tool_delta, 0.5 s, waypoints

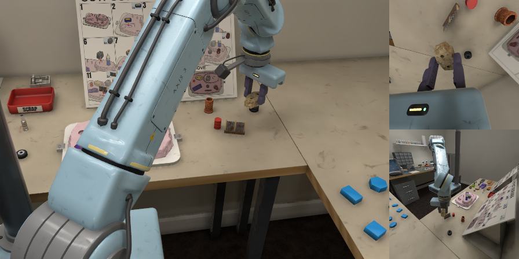R 157 527 834, 0 100 0, -70 0 71, 31. Camera 631, 3 61 79, 100 -4 0

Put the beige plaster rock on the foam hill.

R608530483500500435497
